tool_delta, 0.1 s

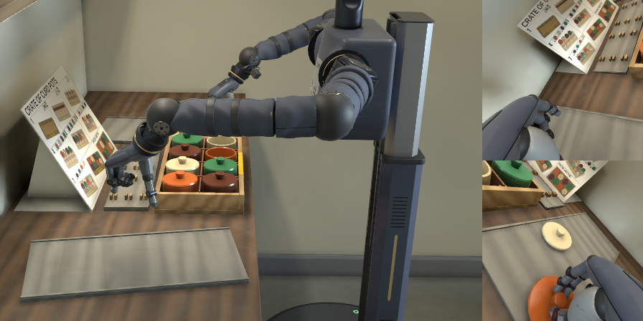R -53 724 2200, -1 100 0, -94 -1 -35, 17, tips 15 30 125, 24 62 126, 6 63 126, -10 40 66, -21 39 59. L -213 611 1337, 0 100 0, 83 0 -56, 66, tips 15 9 124, 15 -102 125, 6 -44 74, -10 -40 66, -21 -39 60. Base. Camera 762, 1 37 93, 100 -2 0

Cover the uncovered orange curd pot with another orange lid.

R500500500500500500485t500506498i499496498m500497498r500500500l500500500 L500500500500500500501t500501500m500500500r500500500l500500499 B500500500
